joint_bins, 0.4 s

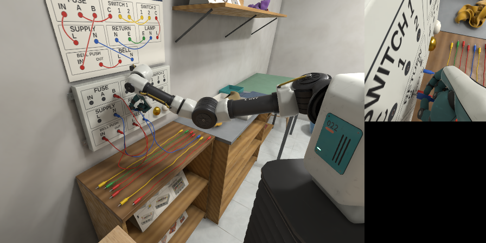R joints 65 23 50 -7 -98 128, 629 -531 1029, 64 0 -77, -60 -62 -50, 1, tips 17 35 106, 18 57 108, 7 45 66, -10 42 59, -22 41 54. Torso joints 339. Base. Camera 423 307 1404, -4 -88 -47, -100 4 0

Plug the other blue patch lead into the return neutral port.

127 129 129 130 132 122 0 129 134 125 129 122 124 128 128 126 128 129 126 128 129 127 128 128 128 128
